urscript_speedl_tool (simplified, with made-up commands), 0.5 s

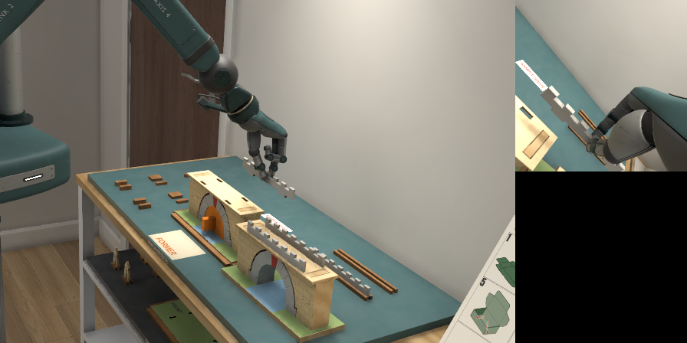R 57 509 1375, 9 98 -15, 86 0 50, 0, tips 15 38 124, 16 55 126, 7 44 67. Base. Camera 732, 2 35 94, 100 -7 0

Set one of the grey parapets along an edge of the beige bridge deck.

speedl(in_tool([0.000, 0.000, 0.000, 0.00, 0.00, 0.00]), a=5)
rq_move(255)
set_thumb([0.000, 0.000, 0.000])
set_index([0.000, 0.000, 0.000])
set_middle([0.000, 0.000, 0.000])
set_base([-0.258, 0.000, 0.003])
